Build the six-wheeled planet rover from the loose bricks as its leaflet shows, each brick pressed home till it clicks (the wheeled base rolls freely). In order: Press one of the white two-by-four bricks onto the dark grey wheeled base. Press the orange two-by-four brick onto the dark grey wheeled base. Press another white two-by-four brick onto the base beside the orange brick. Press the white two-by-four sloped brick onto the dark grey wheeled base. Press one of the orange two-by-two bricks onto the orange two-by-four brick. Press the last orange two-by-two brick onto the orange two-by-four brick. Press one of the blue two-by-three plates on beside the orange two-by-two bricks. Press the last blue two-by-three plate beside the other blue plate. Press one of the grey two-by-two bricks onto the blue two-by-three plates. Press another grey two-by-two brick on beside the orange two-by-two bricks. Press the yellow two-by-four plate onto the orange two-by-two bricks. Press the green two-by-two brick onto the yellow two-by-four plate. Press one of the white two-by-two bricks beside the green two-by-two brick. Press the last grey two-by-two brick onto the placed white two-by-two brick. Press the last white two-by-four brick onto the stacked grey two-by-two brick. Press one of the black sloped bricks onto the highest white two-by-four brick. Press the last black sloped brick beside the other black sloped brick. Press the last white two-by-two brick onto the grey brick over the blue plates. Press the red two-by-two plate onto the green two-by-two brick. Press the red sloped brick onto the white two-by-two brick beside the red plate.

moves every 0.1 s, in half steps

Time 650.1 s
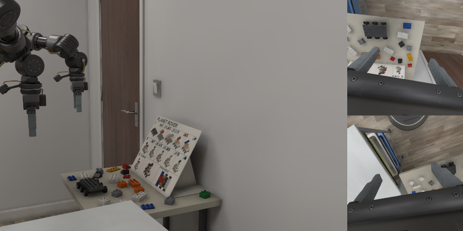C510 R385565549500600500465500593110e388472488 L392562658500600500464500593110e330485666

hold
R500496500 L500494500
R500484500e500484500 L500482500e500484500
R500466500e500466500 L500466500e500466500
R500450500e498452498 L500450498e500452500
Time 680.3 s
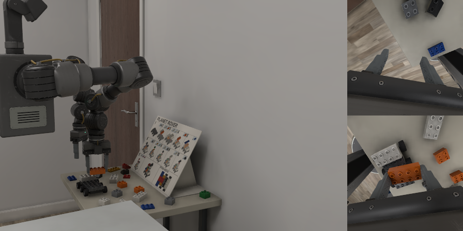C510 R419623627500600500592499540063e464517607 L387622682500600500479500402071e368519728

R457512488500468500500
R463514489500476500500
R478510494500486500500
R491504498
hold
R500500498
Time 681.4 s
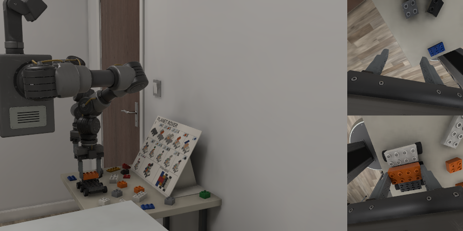C510 R412629625500600500585500552063e460523612 L387622682500600500479500402071e368518728

R500518502e507528494
R498514500e509530492
R500512500e509526492
R500510500
R500516500
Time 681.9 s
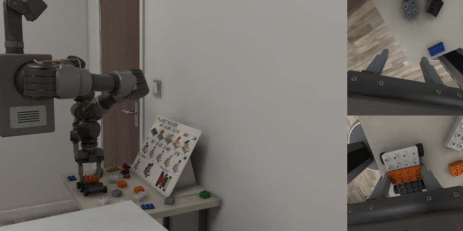C510 R412632625500600500585500552063e461529611 L387622682500600500479500402071e368518728

R500522498498500500500
R502528498
hold
hold
hold
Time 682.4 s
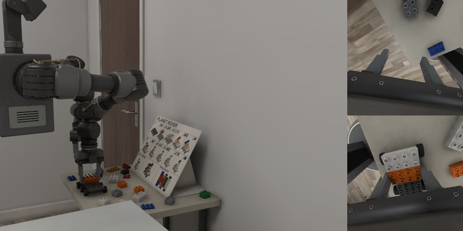C510 R412633626501600500585500552063e461530611 L387622681500600500479500402071e368519728

hold
R502520498
R502512498
R502502498500500500510
R502500498500500500508
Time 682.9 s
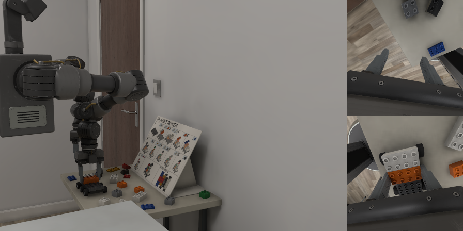C510 R412633625501600500585500552063e461530611 L387622681500600500479500402071e368519728

hold
hold
R498496500
R498480500
R500462502500498500500
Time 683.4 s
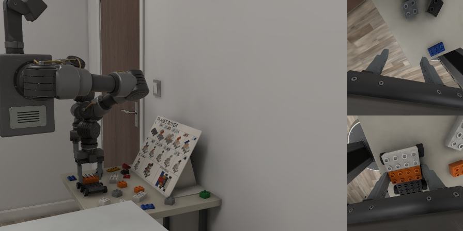C510 R412632625500600500585500552071e461529611 L387622681500600500479500402071e368518728

R511460514500484500500
R520470527500470500500
R528482535500460500500
R528488539500458502509
R529492541500460502500
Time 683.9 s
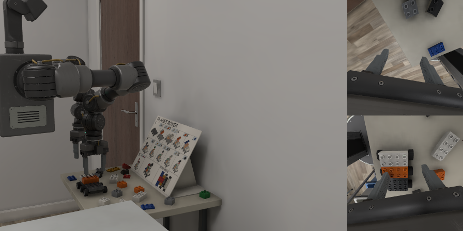C510 R417625632500600500570500572071e462521610 L387622682500600500479500402071e368518728

R531494541500460500500
R531498541500460500500e496482503
R529502541500458500500
R528506539500460500500
R528508539500460500500
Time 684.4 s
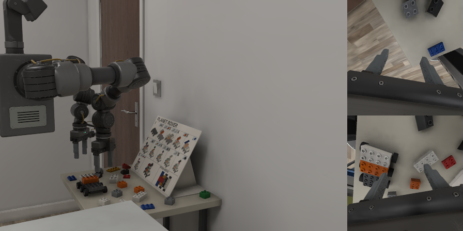C510 R425624642500600500541500591080e462518610 L387622682500600500479500402071e368518728

R528514537502460500500
R526518538502460500500
R525526534500458500500e495526507
R522532528500460500500e497536505
R514536520500466500500e495538505
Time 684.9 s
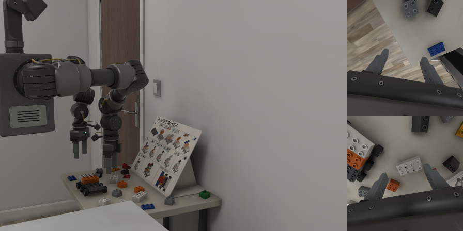C510 R431630651500600500507500600080e460522612 L387622682500600500479500402071e368518728

R509534513502476500500e496534503
R504520507502488500500
hold
hold
hold
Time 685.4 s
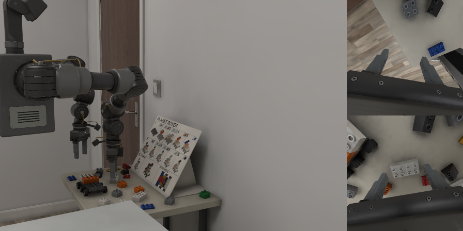C510 R433634652500600500496500600080e459526612 L387622681500600500479500402071e368518728

R502516500
R502530500e500534498
R500534500e501546496
R502526500e503536493
R500514500e500520498
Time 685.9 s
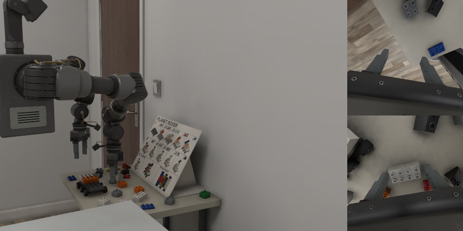C510 R433640652500600500496500600080e459533612 L387622682500600500479500402071e368519728

hold
hold
R500500500500500500472
hold
hold
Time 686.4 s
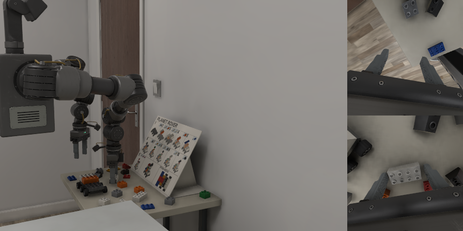C510 R433641652500600500496500600076e459534611 L387622682500600500479500402071e368518728

hold
hold
hold
hold
hold
R499478496500512500500
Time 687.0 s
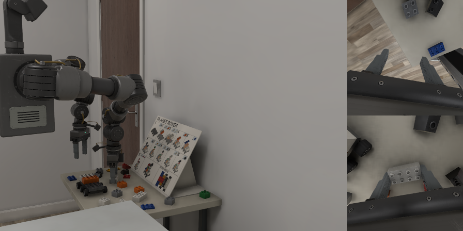C510 R433641652500600500496500600063e459534611 L387622682500600500479500402071e368518728

R496456491500524500500
R493442483500534500500
R489446474500538500500
R485450466500542500500
R483458458498542500500
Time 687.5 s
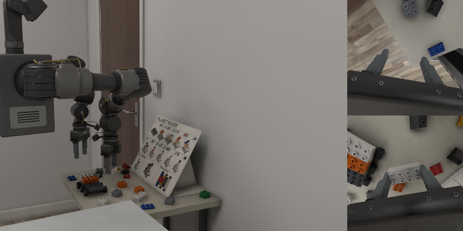C510 R430628647500600501527499596063e464527608 L387622682500600500479500402071e368518728

R480468451498542500500
R477474447498542500500
R474482444500542500500
R474486444500542500500
R474494442498542500500
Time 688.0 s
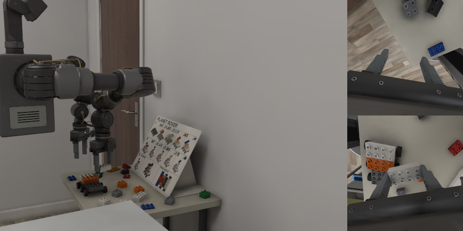C510 R424622633500600501560499580063e468526603 L387622681500600500479500402071e368518728

R474500442498542500500
R474506442500542500500
R474510444500540500500
R478514451500534500500
R483516458498526500500e493506506
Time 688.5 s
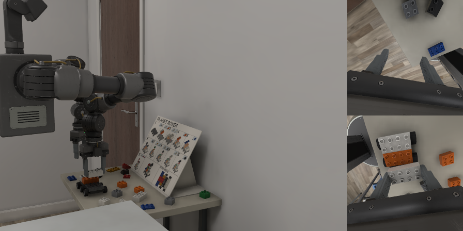C510 R418624620500600501583500556063e470531601 L387622681500600500479500402071e368518728

R489512476498514500500e493498507
Re493492507
R498500498
hold
hold
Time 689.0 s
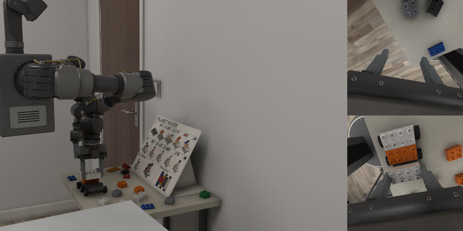C510 R417626618500600500585500553063e469530602 L387622682500600500479500402071e368518728

R502500500
R500502500
R500512502
R498522502
R498526502
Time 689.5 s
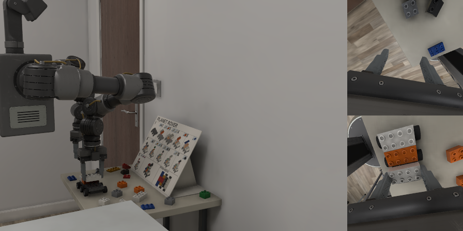C510 R417628618500600499585500553063e469532602 L387622682500600500479500402071e368518728

R498522502502502500500
R500516500
R500512500
R500510500
R500512500
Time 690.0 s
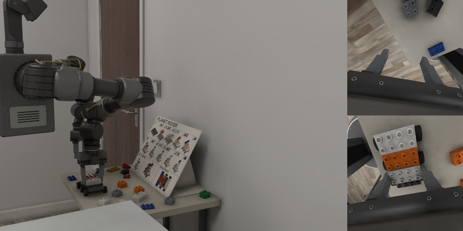C510 R417632618500600500585500552063e468536602 L387622681500600500479500402071e368518728

R500518500500500500500
R502524498498500500500
R502526498
hold
hold
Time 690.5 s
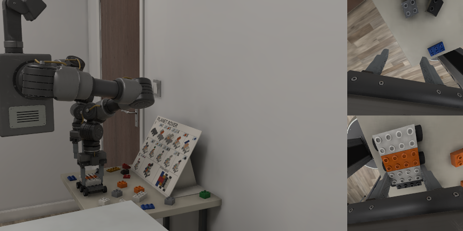C510 R416633619500600500585500552063e468537602 L387622681500600500479500402071e368518728

R503520495
hold
R503516495
R504506497500500500500
R502502498500500500510
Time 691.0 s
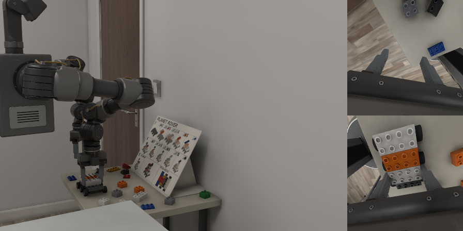C510 R417633618500600500585500552063e468537602 L387622681500600500479500402071e368519728

R502500498500500500508
hold
hold
hold
R500500500
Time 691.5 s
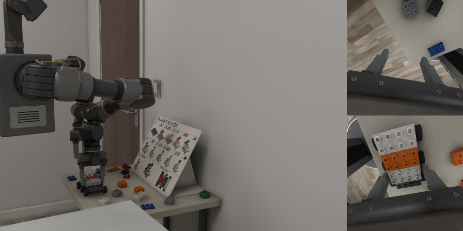C510 R417633618500600500585500552073e469537601 L387622681500600500479500402071e368518728

R500490500
R500470500
R507462494500508500500
R517470484500522500500
R527486474500534500500
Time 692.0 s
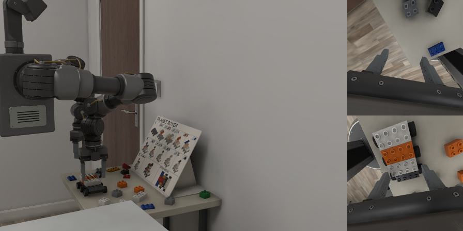C510 R419627616500600500590500544071e470532600 L387622682500600500479500402071e368518728

R534494469500538500500
R536500468500540500509
R536502468498540500500
R534504469498540500500
R534504469500540500500
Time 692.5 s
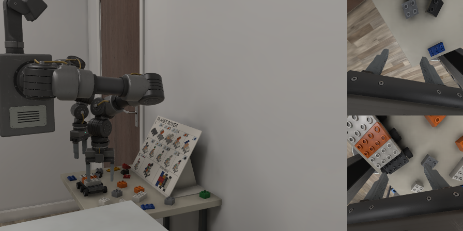C510 R428627608500600500599500511080e478531590 L387622682500600500479500402071e368518728

R534504469500540500500
R535504471500540500500
R535504471500540498500
R535506471500540498500e523498454
R532506469500540500500e521494453
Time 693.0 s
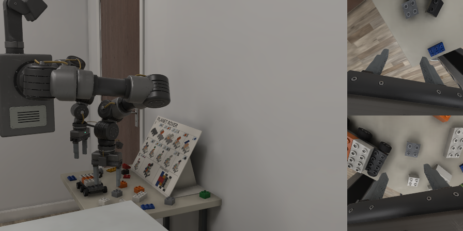C510 R436628601500600500597500476080e484532577 L387622682500600500479500402071e368518728

R534506469500540500500e522498447
R534506469500540500500e519502445
R534508469500540500500e516504446
R535508471500540500500
R535508471500538500500
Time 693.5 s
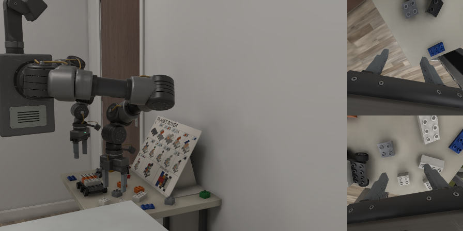C510 R445630593500600500583500444080e489532564 L387622681500600500479500402071e368518728

R534508469500540500500
R532508469500540500500
R535510471500540500500
R535512471500538500500
R533514471500536500500
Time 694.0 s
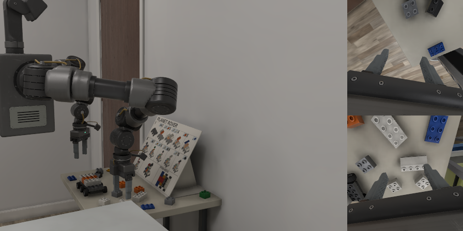C510 R453632585500600500559500420080e491533549 L387622681500600500479500402071e368518728

R529514474500528500500
R521512482500518500500
R510506490
hold
R500500502500500498500
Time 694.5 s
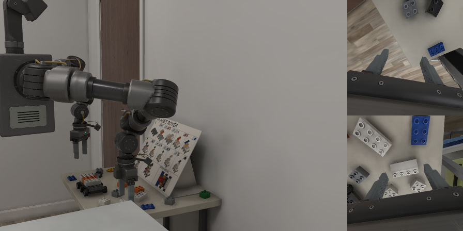C510 R457634582500600500550500413080e491534541 L387622681500600500479500402071e368518728

hold
hold
R498514500
R498530500
R498534500e497520507
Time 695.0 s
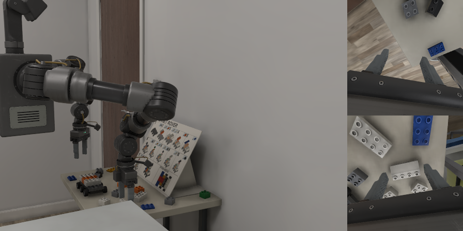C510 R457638582500600500550500413080e491536542 L387622681500600500479500402071e368518728

R500526500
R500514502
hold
hold
R500500500500502500472
hold
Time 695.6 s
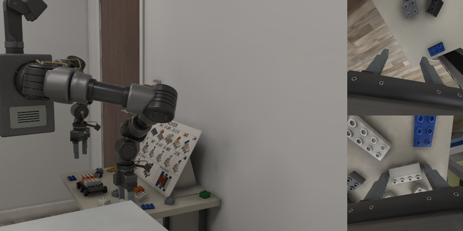C510 R457641582501600500550500413080e491538543 L387622681500600500479500402071e368518728

hold
hold
hold
hold
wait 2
R495486503500510500500
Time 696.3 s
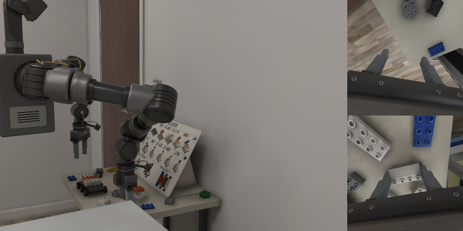C510 R457641582500600500549500413063e491538543 L387622681500600500479500402071e368518728

R487474509500520500500
R479468517500530500500
R473472520500536500500
R472478522500540500500
R470482524500540500500
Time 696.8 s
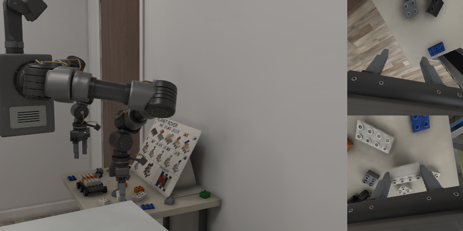C510 R451634587501600500522500402063e491536549 L387622682500600500479500402071e368518728

R470482524498538500500
R470482522498538500500
R470484524500538500500
R468486525500540500500
R468486525500540500500e488490553
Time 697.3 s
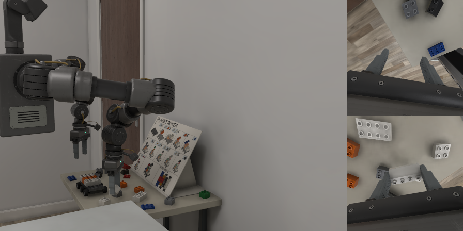C510 R444630593500600500488500401063e489534561 L387622681500600500479500402071e368518728

R468486523500540500500
R466488525500540500500
R466488525500540500500
R468488525500538500500
R468488525500538500500
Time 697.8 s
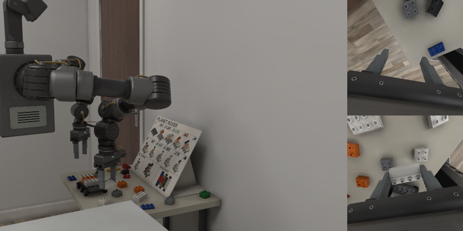C510 R436627599500600500456500410063e485533574 L387622682500600500479500402071e368518728

R467490527500540500500
R467492527500540500500
R466492525500540500500
R466494525500538500500
R466496525500538500500e473492548
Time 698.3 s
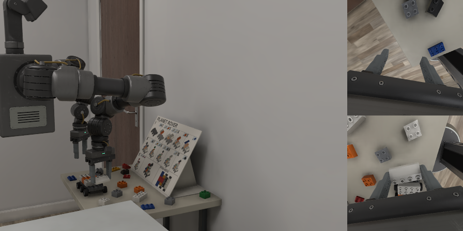C510 R427625606500600500428500430063e480532586 L387622682500600500479500402071e368518728

R466498525500538500500e470480553
R470500524500532500500e467478549
R472504522500526500500e473490540
R482504514e482496524
Re495502507
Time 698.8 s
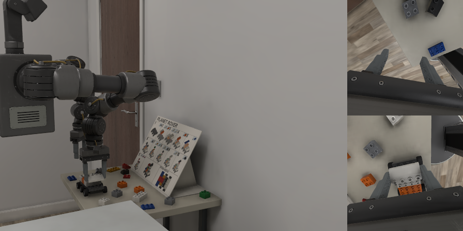C510 R421626611501600500415500447063e473529597 L387622682500600500479500402071e368519728

hold
hold
R500500500500500500500
R498506500
R498518502500502500500
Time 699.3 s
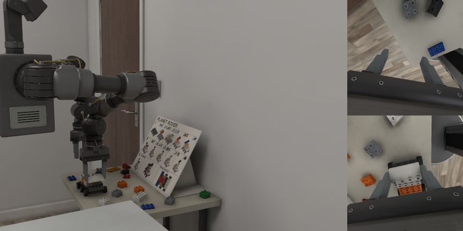C510 R421626611500600500415500447063e473530597 L387622682500600500479500402071e368518728

R498526502
R498524502
R498518500
R500512502
R500512500
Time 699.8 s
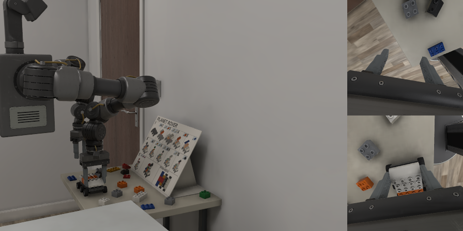C510 R421631612500600500415500448063e473534597 L387622682500600500479500402071e368518728

R500512500
R500514498
R500522498498500500500
R502526498
hold
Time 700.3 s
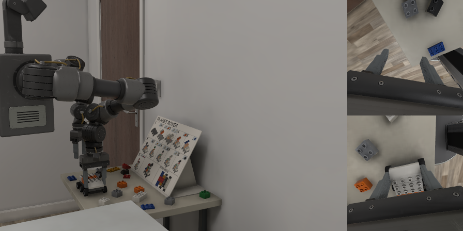C510 R421633612501600500415500448063e473536596 L387622681500600500479500402071e368518728

hold
R501510496
R502502498500500500510
R502500498500500500508
hold
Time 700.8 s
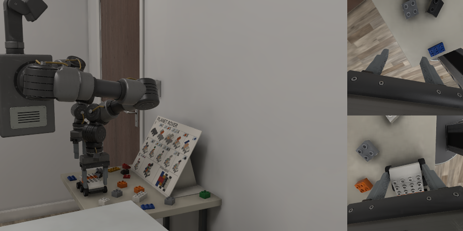C510 R421633612500600500415500448071e473536596 L388622682500600500479500402071e368519728

hold
R498496500
R500476500
R507456507500498500500
R531452531500492500500e514444491
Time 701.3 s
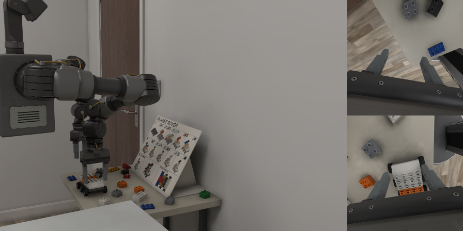C510 R422627612501600500415500447071e473533597 L387622682500600500479500402071e368518728

R554466556500488500477e519448482
R574490575500484502500
R579512576500484502500
R576532572500484500500
R566540564500484500500
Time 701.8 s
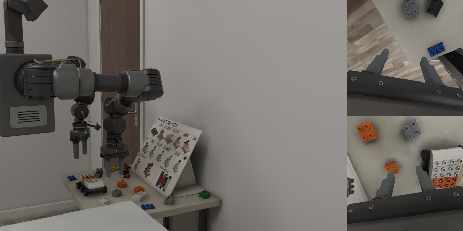C510 R440628630500600500423500436048e476527592 L388622681500600500479500402071e368518728

R546540546502488500500
R526536527502492500500
R511522512
hold
hold
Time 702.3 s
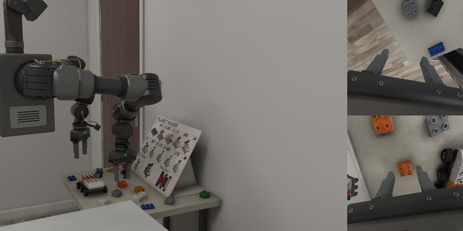C510 R445634635500600500426500433048e475532593 L387622681500600500479500402071e368518728

hold
hold
R498516500e495504507
R498530500e493514507
R498532500e493522506
R500522500
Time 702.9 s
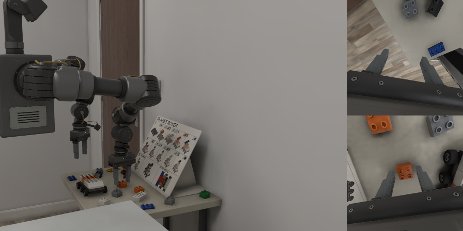C510 R445638635500600500426500433048e474534594 L387622682500600500479500402071e368518728

R500514500
hold
hold
R500498500500500498472
hold
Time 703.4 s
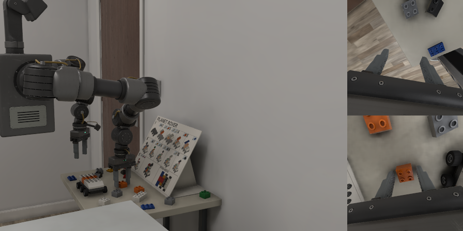C510 R445640635500600500426500433047e474536595 L387622682500600500479500402071e368518728

hold
hold
hold
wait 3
R491482496500502500500
R478462492500504500500
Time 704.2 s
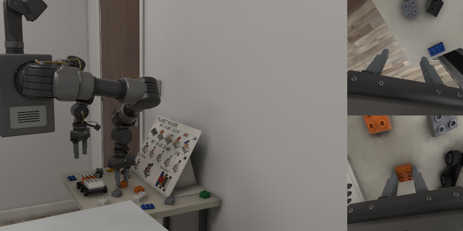C510 R444639635500600500426500433030e474535595 L387622682500600500479500402071e368518728

R456444484500508500500
R436436478500510500500
R423436473498512500500
R419440472498512500500e476466533
R412450471498512500500e466468544
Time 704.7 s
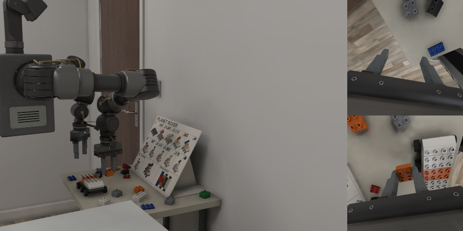C510 R429624630501600500420501440030e472527599 L387622681500600500479500402071e368518728

R410462469498512500500
R414486470498512500500
R427506474500510500500
R452522483
R476526491500504502500
